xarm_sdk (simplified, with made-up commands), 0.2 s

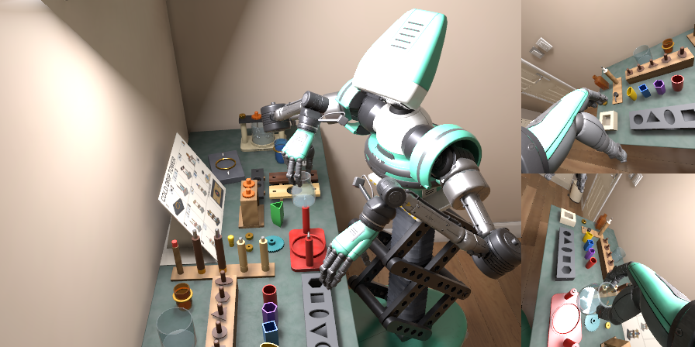R 380 -19 315, 1 0 -100, 86 51 0, 43, tips 15 18 124, 24 76 125, 6 77 125, -10 43 56, -22 42 51. L 471 372 308, 0 0 -100, -100 0 0, 96, tips 15 12 123, 21 -106 124, 4 -106 125, -12 -107 122, -28 -104 102. Base. Camera 991 1209 1226, -31 -78 -54, -91 41 -8
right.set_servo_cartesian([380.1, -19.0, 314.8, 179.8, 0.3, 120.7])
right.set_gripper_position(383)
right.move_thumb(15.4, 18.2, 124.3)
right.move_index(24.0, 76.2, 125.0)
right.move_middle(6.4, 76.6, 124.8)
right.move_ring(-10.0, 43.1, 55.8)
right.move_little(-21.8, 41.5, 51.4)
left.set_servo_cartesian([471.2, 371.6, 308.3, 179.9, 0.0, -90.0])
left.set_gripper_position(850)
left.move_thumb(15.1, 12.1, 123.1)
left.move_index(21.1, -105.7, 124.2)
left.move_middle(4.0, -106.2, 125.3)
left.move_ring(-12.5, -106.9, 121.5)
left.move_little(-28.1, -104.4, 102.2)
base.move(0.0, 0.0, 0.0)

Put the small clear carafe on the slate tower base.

right.set_servo_cartesian([369.2, -65.0, 338.5, 179.9, 0.3, 120.7])
right.set_gripper_position(251)
right.move_thumb(16.4, 34.5, 121.1)
right.move_index(23.3, 68.3, 123.5)
right.move_middle(6.3, 67.7, 122.7)
right.move_ring(-10.3, 42.5, 56.0)
right.move_little(-21.4, 41.5, 51.4)
left.set_servo_cartesian([470.9, 370.9, 308.8, 179.9, 0.0, -90.0])
base.move(0.0, -0.2, 0.0)
